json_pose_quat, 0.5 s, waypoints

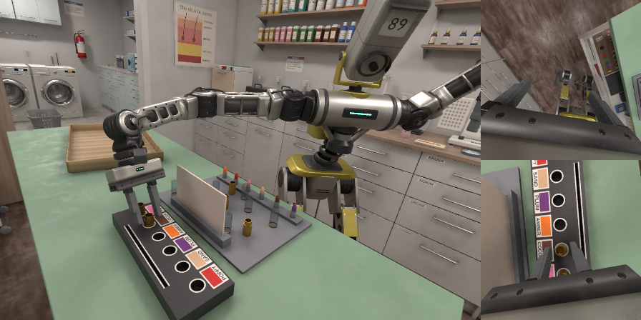R 404 -608 57, 30 30 -91, 72 -70 0, 36. L 337 222 305, 0 0 -100, 0 -100 0, 110. Base. Camera 883 -457 398, -92 9 -37, 6 99 9
{"right": {"position": [0.404, -0.608, 0.057], "rotation": [0.083, -0.900, -0.379, -0.201], "gripper": 0.036}, "left": {"position": [0.337, 0.222, 0.305], "rotation": [0.000, 1.000, 0.001, 0.000], "gripper": 0.110}, "base": [0.000, 0.000, 0.000]}

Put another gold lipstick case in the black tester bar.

{"right": {"position": [0.389, -0.593, 0.155], "rotation": [0.085, -0.895, -0.390, -0.200]}}
